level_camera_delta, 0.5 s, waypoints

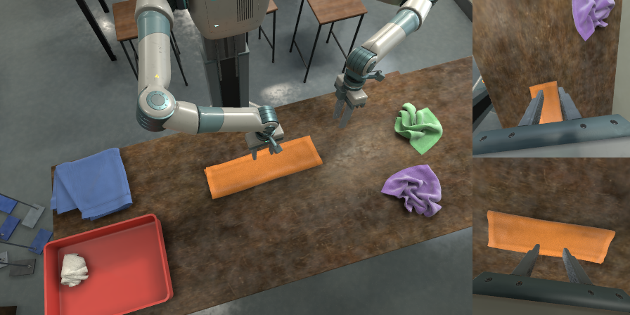R 62 1095 498, 0 100 0, -95 0 -32, 60. L 349 1006 590, -3 97 -23, 27 -21 -94, 39. Base. Camera 1238, -4 91 40, 100 4 0

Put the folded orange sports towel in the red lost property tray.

R505571501500501500500 L500500500 B500500500
